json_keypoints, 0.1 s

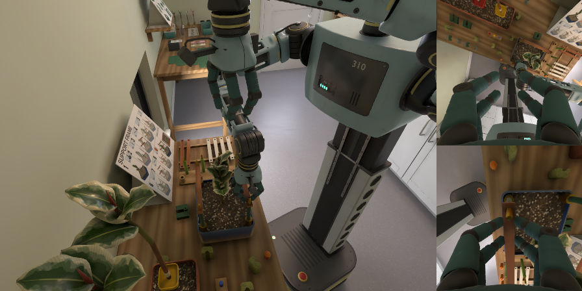R 400 -26 194, 0 0 -100, 93 -35 0, 12, tips 18 -14 131, 19 14 131, -19 14 131, -19 -13 131. L 484 40 595, 0 0 -100, 0 -100 0, 30, tips 19 23 131, 19 -23 131, -19 -23 131, -19 23 131. Base. Camera 676 389 834, -31 -69 -65, -89 45 -6
{"right": {"points": [399.3, -26.0, 314.0, 384.9, -20.5, 194.0, 414.5, -31.7, 194.1], "thumb": [18.3, -14.1, 130.8], "index": [18.6, 13.8, 130.9], "middle": [-18.6, 14.4, 130.6], "ring": [-18.6, -13.5, 130.7]}, "left": {"points": [484.1, 39.8, 715.0, 483.9, 14.9, 595.0, 483.9, 64.9, 595.0], "thumb": [18.6, 23.1, 131.0], "index": [18.6, -23.1, 131.4], "middle": [-18.6, -23.1, 131.4], "ring": [-18.6, 23.1, 131.4]}, "base": [0.0, 0.0, 0.000]}

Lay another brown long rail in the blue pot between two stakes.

{"right": {"points": [399.5, -26.0, 315.5, 385.5, -20.7, 195.5, 414.0, -31.5, 195.6], "thumb": [18.3, -16.1, 130.9], "index": [18.6, 15.8, 130.9], "middle": [-18.6, 16.4, 130.6], "ring": [-18.6, -15.5, 130.7]}, "left": {"points": [484.3, 39.7, 714.9, 484.1, 15.0, 594.9, 484.1, 64.9, 594.9], "thumb": [18.6, 23.1, 130.3], "index": [18.6, -22.8, 131.5], "middle": [-18.6, -22.9, 131.5], "ring": [-18.6, 22.9, 131.5]}}
